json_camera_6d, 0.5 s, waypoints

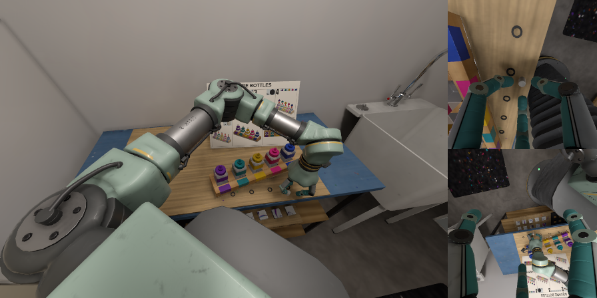R 327 80 89, 0 68 73, -84 -39 37, 142, tips 0 -82 147, 71 41 147, -71 41 147. L 252 148 554, 0 68 73, 76 48 -45, 36, tips 0 26 146, 23 -13 146, -23 -13 146. Base. Head 32 47. Camera 559, 0 -68 -73
{"right": {"position": [0.327, 0.080, 0.089], "rotation": [-0.537, 0.618, -0.574, -0.844, -0.393, 0.366], "gripper": 0.142, "thumb": [0.000, -0.082, 0.147], "index": [0.071, 0.041, 0.147], "middle": [-0.071, 0.041, 0.147]}, "left": {"position": [0.252, 0.148, 0.554], "rotation": [0.654, -0.555, 0.515, 0.757, 0.479, -0.446], "gripper": 0.036, "thumb": [0.000, 0.026, 0.146], "index": [0.023, -0.013, 0.146], "middle": [-0.023, -0.013, 0.146]}, "base": [0.000, 0.000, 0.000], "head": [0.565, 0.820]}

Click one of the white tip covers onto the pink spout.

{"right": {"position": [0.327, 0.080, 0.089], "rotation": [-0.537, 0.619, -0.574, -0.844, -0.392, 0.367], "gripper": 0.142, "thumb": [0.000, -0.082, 0.147], "index": [0.071, 0.041, 0.147], "middle": [-0.071, 0.041, 0.147]}, "left": {"position": [0.250, 0.167, 0.573], "rotation": [0.655, -0.554, 0.514, 0.756, 0.479, -0.447], "gripper": 0.029, "thumb": [0.000, 0.021, 0.145], "index": [0.018, -0.010, 0.145], "middle": [-0.018, -0.010, 0.145]}, "base": [0.000, 0.000, -0.001], "head": [0.565, 0.820]}
